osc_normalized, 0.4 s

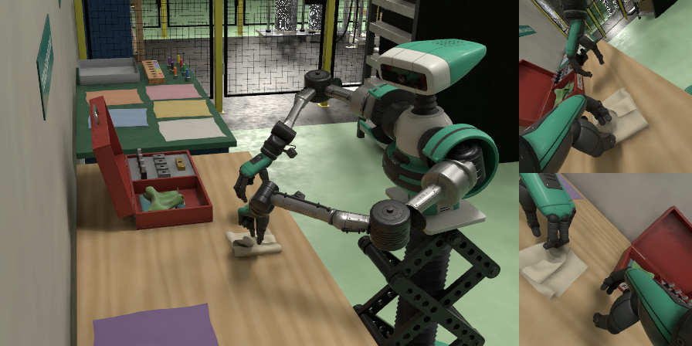R 499 -194 88, 0 0 -100, 99 14 0, 44, tips 15 18 124, 24 76 126, 6 76 125, -10 40 66, -21 39 59. L 536 1 57, 0 -6 -100, 0 100 -6, 25, tips 15 -27 124, 24 -66 125, 6 -67 125, -10 -40 66, -21 -39 59. Base. Camera 955 1486 951, -25 -88 -41, -96 26 2

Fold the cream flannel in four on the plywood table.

[0.000, 0.000, 0.000, 0.000, 0.000, 0.000, 0.09, 0.000, 0.000, 0.000, 0.000, 0.000, 0.000, 0.000, 0.000, 0.000, 0.000, 0.000, 0.000, 0.000, 0.000, 0.000, -0.017, 0.002, -0.048, 0.000, 0.007, 0.000, 0.66, 0.000, -0.024, 0.000, 0.000, 0.025, 0.000, 0.000, 0.025, 0.000, 0.000, 0.000, 0.000, 0.000, 0.000, 0.000, 0.000, 0.000, 0.000]
